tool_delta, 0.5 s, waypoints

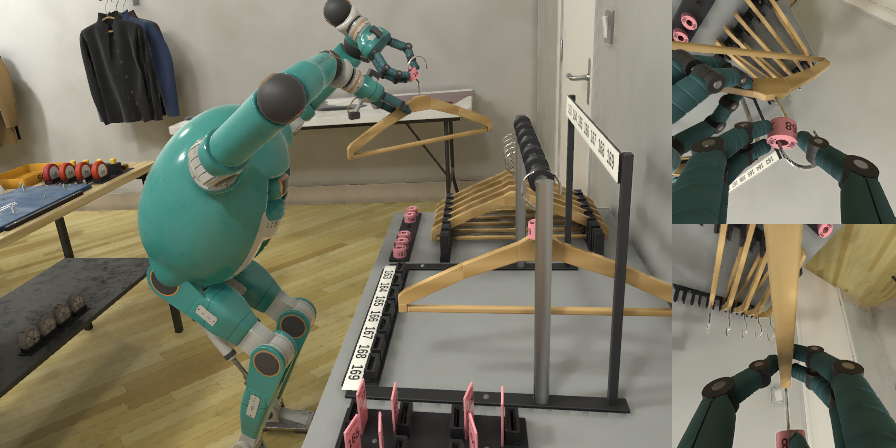R 146 240 1497, 76 55 35, -41 -2 91, 6, tips 0 -11 145, 12 12 146, -12 12 147. L 166 149 1514, 69 67 -28, 68 -47 56, 24, tips 0 21 145, 12 -20 146, -12 -21 146. Base. Camera 547, -3 33 94, 99 10 0

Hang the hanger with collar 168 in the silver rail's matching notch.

R500500500500500500494t500526485i500478489m500477488 L514506525516505490485t500484494i500512496m500513496 B500500500
